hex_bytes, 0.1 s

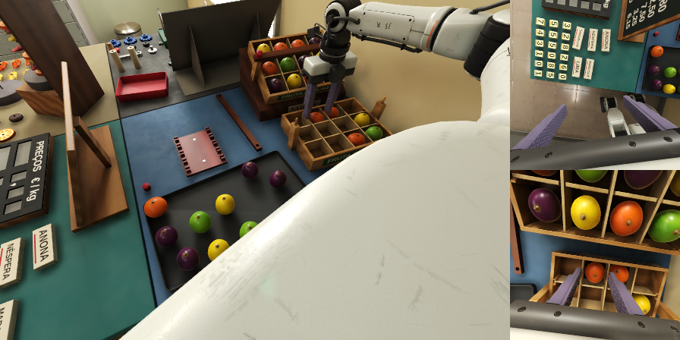R 190 455 581, 0 100 0, 94 0 34, 61. L -381 235 -23, 0 100 0, 74 0 67, 128. Base. Head -42 52. Camera 515, 0 79 62, 100 0 0

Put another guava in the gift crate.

8008007C0800800800851800800800800800800000800800800800800
